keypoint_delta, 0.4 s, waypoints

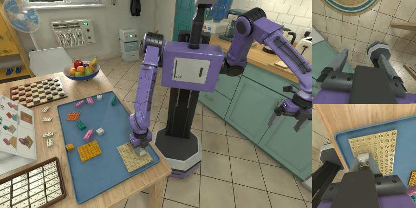R -51 685 490, 0 100 0, -86 0 -51, 30. L 558 479 477, 0 100 0, -98 0 18, 94. Base. Camera 720, 2 62 78, 100 -3 0

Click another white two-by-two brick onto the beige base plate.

R500512499491500496510501507 L500500500 B500500500
